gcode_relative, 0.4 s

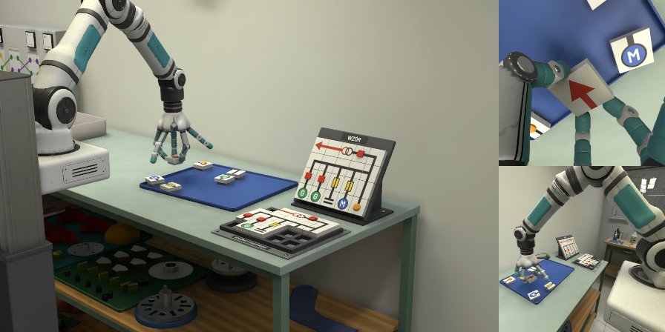R 600 169 951, 1 0 -100, 4 100 0, 49, tips 0 -33 147, 112 -37 129, 17 27 146, -18 27 146, -117 -38 125. Base. Camera -882 -1652 1574, 68 68 -27, 70 -71 -1

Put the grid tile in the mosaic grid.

G91 G1 X-4.6 Y-78.4 Z12.3 A-0.9 B-0.2 C-28.2 S34.1
